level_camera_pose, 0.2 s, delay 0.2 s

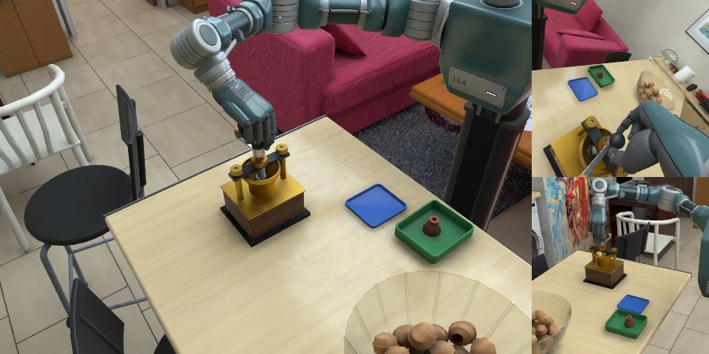R -57 584 750, 1 100 0, 84 -1 -54, 13, tips 16 28 124, 15 68 126, 7 43 75, -10 41 66, -21 39 60. Camera 796, -5 67 74, 100 7 0
R486646438501600500584499446013t500500500i500500500m500500500r500500500l500500500

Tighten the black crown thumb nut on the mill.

R486646438500600501565501424000t501514496i502484496m500500497r500500497l500500498
